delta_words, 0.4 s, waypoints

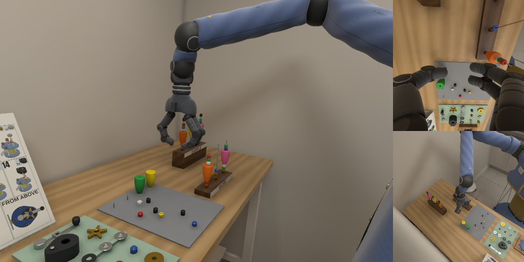R -42 247 832, 1 100 -1, 88 -2 -47, 42, tips 0 -33 158, 15 31 160, -15 32 160. Base. Camera 393, 2 22 97, 100 -7 0

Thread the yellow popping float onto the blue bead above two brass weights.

R left 86 down 61 near 21 tipaway 0 open 1t500500500i500500500m500499500 B500500500
